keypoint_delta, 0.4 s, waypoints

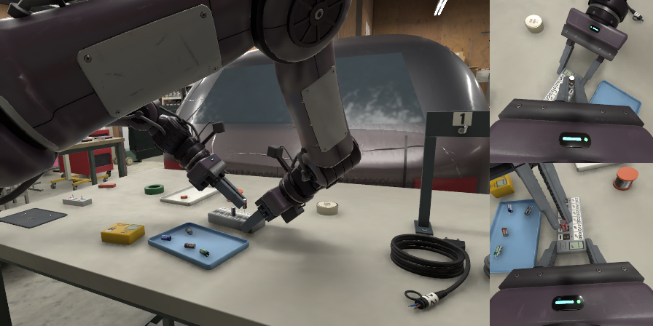R 15 255 645, -59 67 45, 60 0 80, 55. L -18 208 654, 70 71 -12, -16 0 -99, 9. Camera 275, -1 19 98, 100 3 0

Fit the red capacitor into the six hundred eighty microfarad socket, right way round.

R500501500505500508493501492 L500505499502500511499500493
